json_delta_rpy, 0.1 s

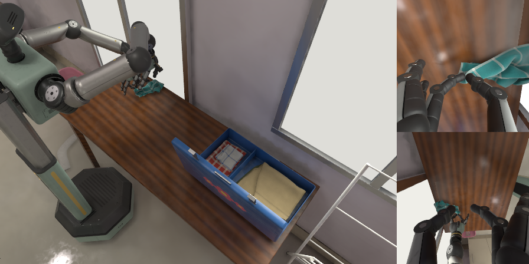R 542 -220 358, -1 7 -100, -100 1 1, 28, tips 0 -24 145, 23 102 129, 0 22 146, -23 102 129. L 599 50 74, 0 0 -100, 95 -32 0, 0, tips 0 14 144, 23 -78 145, 0 -2 146, -23 -77 145. Base. Camera -193 -1177 1452, 45 39 -80, 65 -76 0

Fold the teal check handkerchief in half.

{"right": {"grip": 0.23}, "left": {"position": {"x": -4.5, "y": 4.2, "z": 6.4}, "rotation": {"roll": -0.1, "pitch": 0.2, "yaw": 0.7}}}
